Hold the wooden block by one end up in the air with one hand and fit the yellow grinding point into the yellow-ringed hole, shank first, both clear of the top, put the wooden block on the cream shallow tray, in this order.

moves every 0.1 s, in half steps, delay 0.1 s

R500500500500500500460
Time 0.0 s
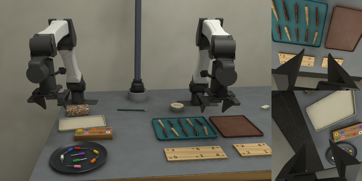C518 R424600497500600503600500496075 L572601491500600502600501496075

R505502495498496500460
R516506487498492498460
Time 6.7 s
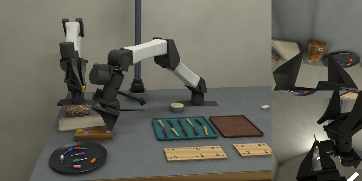C518 R455574488550500413586513550008 L474613491461592496504498400075

hold
hold
L490516500501504504500
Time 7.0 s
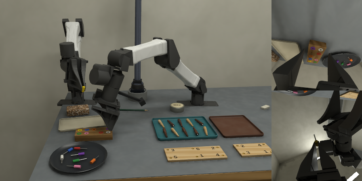C518 R454574488550500413586513549008 L474613491461592496504498400075

L483532497501506506500
L486542501501506504500
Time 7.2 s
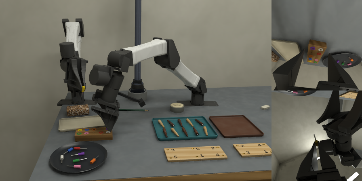C518 R454574488550500413586513549008 L473615490459591496503498400075

L492542502
L498538502
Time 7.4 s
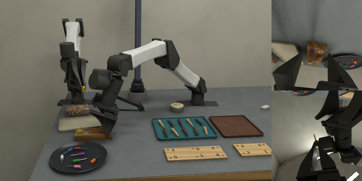C518 R454574488550500413586513549008 L472619490458591497502498400075

L498528502
hold
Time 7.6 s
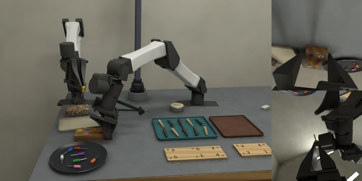C518 R454574488550500413586513549008 L472622490458591497502498400075

L498508502
hold
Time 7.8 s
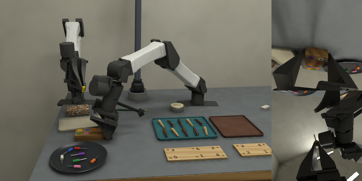C518 R454574488550500413586513549008 L472623490458591497502498400075

hold
L500502502500502500460
L500502502500502500460
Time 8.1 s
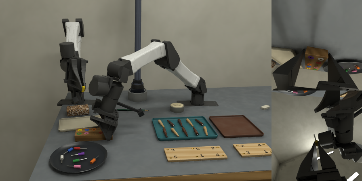C518 R454574488550500413586513549008 L472623490458591497502498400075

L500502502500502500460
L500502502502500500490
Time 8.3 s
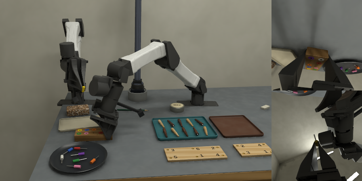C518 R454574488550500413586513549008 L472623490458591497502497400060

L499502504502500500490
L500500502500500500490
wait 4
L500486502
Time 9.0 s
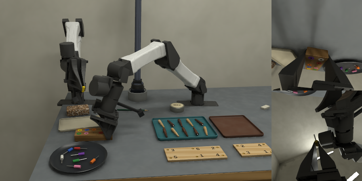C518 R454574488550500413586513549008 L472623490458591497502497400060

L500470502502500502500
L498448500503498505500
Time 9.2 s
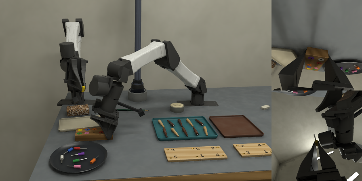C518 R454574488550500413586513549008 L473623490460591498502498400060

L491432504505496513500
L489422506511490522500
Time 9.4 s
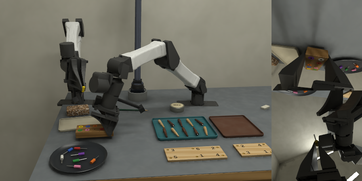C518 R454574488550500413586513549008 L473619491459591499502501400060

L490412510516484529500
L490402512519482533500
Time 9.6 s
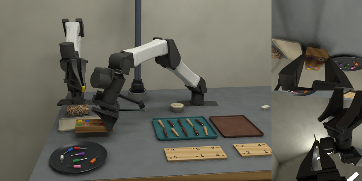C518 R454574488550500413586513549008 L473614492454589503506506400060

L492404512517484533500
L492420510512488528500
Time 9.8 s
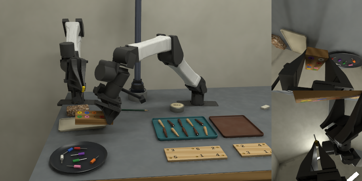C518 R454574488550500413586513549008 L473608493448585505511512401060

L493442506508492521500
L492462502503496514500
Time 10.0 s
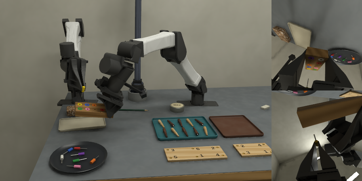C518 R454574488550500413586513549008 L473600495440580507515520403060

hold
hold
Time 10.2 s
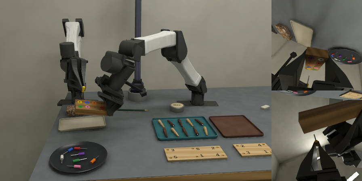C518 R454574488550500413586513549008 L473599495439579508516522404060

hold
R496504503
R491512506502500498500
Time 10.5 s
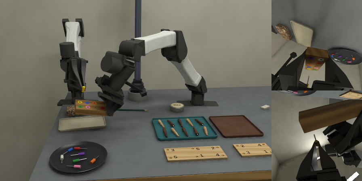C518 R454574488550500413586513549008 L473600495439579508516522404060

R488520511505502497500
R488522511506502499500
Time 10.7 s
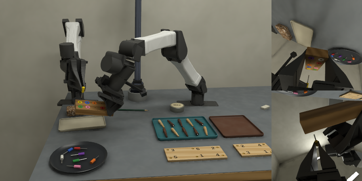C518 R454576488550500413586512549008 L473600495439579508516522404060

R491514508504500499500
R495508505
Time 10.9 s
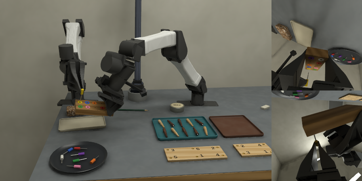C518 R452578489549501413587510549008 L473600495439579508516522404060

hold
R500502502
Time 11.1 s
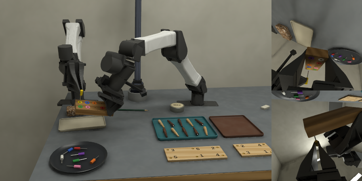C518 R452579489549502413586510549008 L473600495439579508516522404060

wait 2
R498502500
R498504502
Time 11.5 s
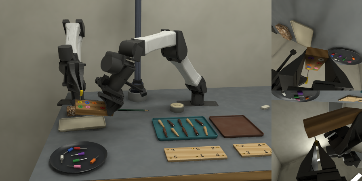C518 R452579490549502413586510549008 L473600495439579508516522404060

R498508502
R498512502502500500500
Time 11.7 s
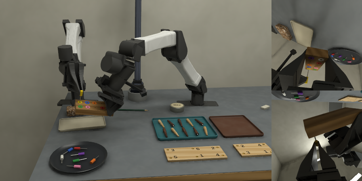C518 R452579490549502413586510549008 L473600495439579508516522404060

R498514500
R498512500
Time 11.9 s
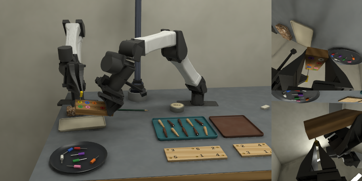C518 R452580490549502413586510549008 L473600495439579508516522404060

hold
R496508503
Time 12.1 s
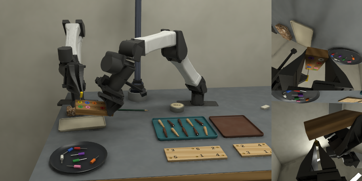C518 R452581490550502413586510550008 L473600495439579508516522404060

hold
hold
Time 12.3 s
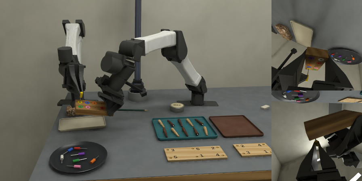C518 R451581490550502413586510550008 L473600495439579508516522404060

hold
R498510500
R496514503
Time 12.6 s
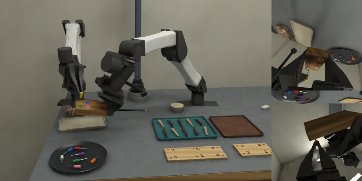C518 R451581490550502413586510550008 L473600495439579508516522404060

R495520503502502500500
R495522503
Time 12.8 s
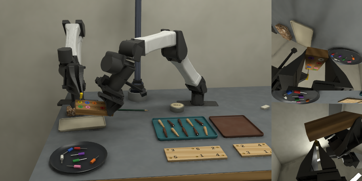C518 R451582490550502413586510550008 L473600495439579508516522404060

R495524503
R495520505
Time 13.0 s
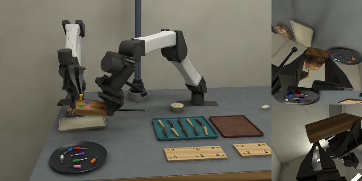C518 R451584490549502413587510549008 L473600495439579508516522404060

R495520503
R495520503506502499500
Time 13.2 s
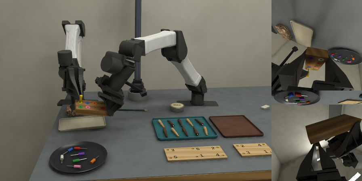C518 R451584491549501413586510549008 L473600495439579508516522404060

hold
hold
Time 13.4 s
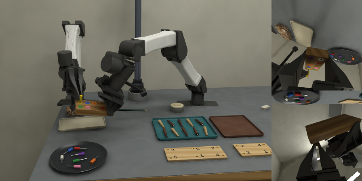C518 R451584491550500413586510549008 L473600495439579508516522404060

R496516503506502501521
R496514503
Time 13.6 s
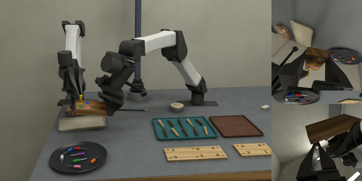C518 R451584491550500413586510549008 L473600495439579508516522404060

R497510505
R493502507
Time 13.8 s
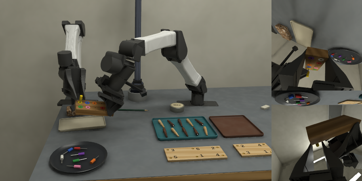C518 R451585491549502413586509549029 L473600495439579508516522404060

R482494522
R473490536 L489476498
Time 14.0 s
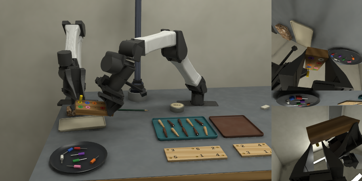C518 R450585492549503413587509549029 L473600495439579508516522404060

R453492548 L485482507495502507500
R439498549 L480490514493500504500
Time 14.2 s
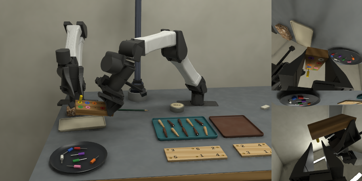C518 R448584495549502413587509549029 L472600496439579508516522404060

R430502549502500500500 L464502536487502497500
R435502544 L450514555484504493500
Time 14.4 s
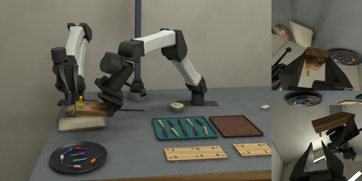C518 R440583500548502413587509548029 L472601498441580506517520404060

R453502532 L440522567482504491500
R473502518 L439526570482504489500
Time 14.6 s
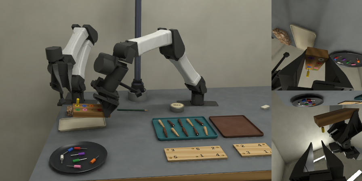C518 R434583504549503413587509549029 L467605504445584503517515402060

L440526567482504489500
L443524561482502491500
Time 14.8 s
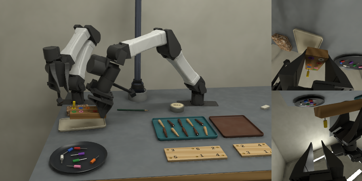C518 R432583506549503413587509549029 L462609511451587499516508402060

R500500502 L452528547484502493500
L466530532489502496500
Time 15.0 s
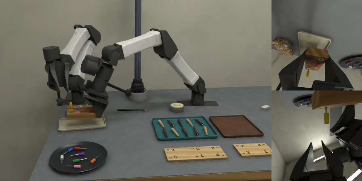C518 R431583506549503413587509549029 L458613517455589495516502401060

L475526519
L483518506
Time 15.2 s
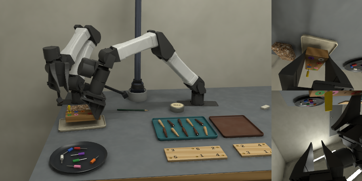C518 R431583506549503413587509549029 L456617520458590493515500401060

R500502502 L485512499
L487506495
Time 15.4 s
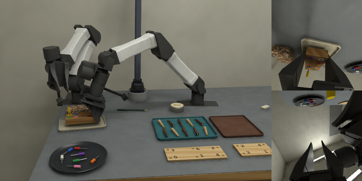C518 R431583506549503413587509549029 L456620521458590493514499401060

L488500492
hold
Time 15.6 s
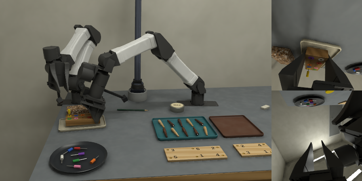C518 R431583506549503413587509549029 L456621521457590493515500401060

hold
hold
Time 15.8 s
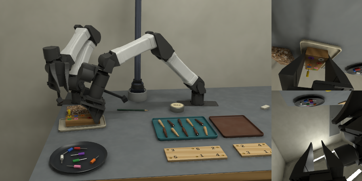C518 R431583506549503413587509549029 L456621521457590493515500401060

L489496494
L489500494
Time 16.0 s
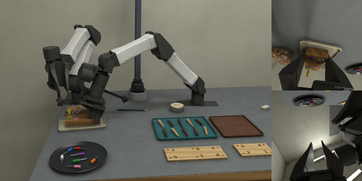C518 R431583506549503413587509549029 L456621521457590493515500401060

L489500496
L489498494497500505515
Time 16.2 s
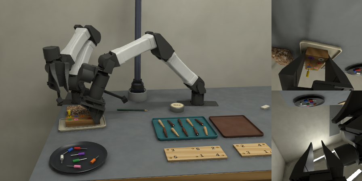C518 R431583506549503413587509549029 L456622521457590493515499401060

L491500494
hold
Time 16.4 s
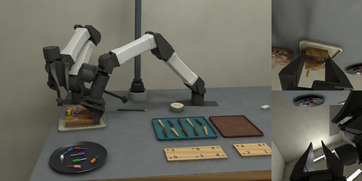C518 R431583506549503413587509549029 L455622521457590493514499401071

hold
hold
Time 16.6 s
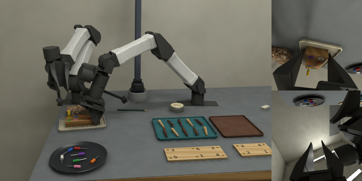C518 R431583506549503413587509549029 L455621521456590493514499401075

hold
L495500497
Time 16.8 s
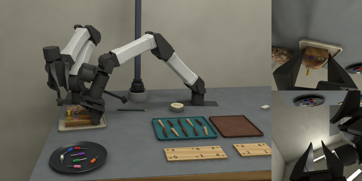C518 R431583506549503413587509549029 L455621521456590493515499401075

L498486498
L502470502
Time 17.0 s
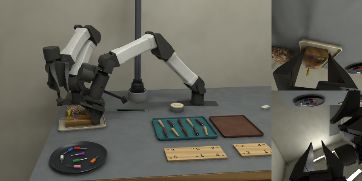C518 R431583506549503413587509549029 L455621521456590493515499401075

L515446501
L524426509
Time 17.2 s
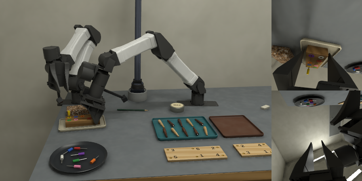C518 R431583506549503413587509549029 L456619520456590493515499401075

L536412515
L547412521
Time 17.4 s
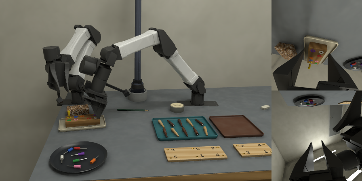C518 R431583506549503413587509549029 L458612522456590493515499401075

L547430521
L536454517
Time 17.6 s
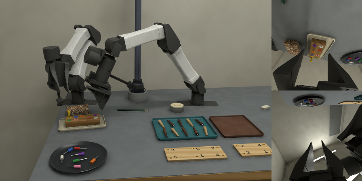C518 R431583506549503413587509549029 L463603524455589492515499401075

L522478510
hold
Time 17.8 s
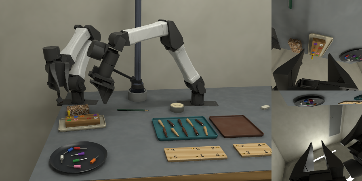C518 R431583506549503413587509549029 L465600525455589492515498401075

hold
hold
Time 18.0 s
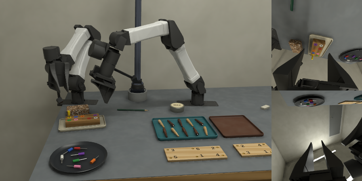C518 R431583506549503413587509549029 L466600525456589492515499401075

hold
hold
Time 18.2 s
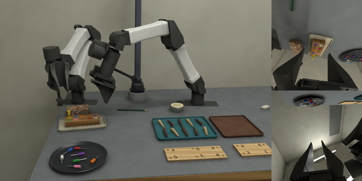C518 R431583506549503413587509549029 L466600525456589492515499401075

hold
hold
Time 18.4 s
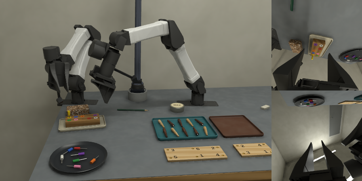C518 R431583506549503413587509549029 L466600525456589492515499401075

hold
hold
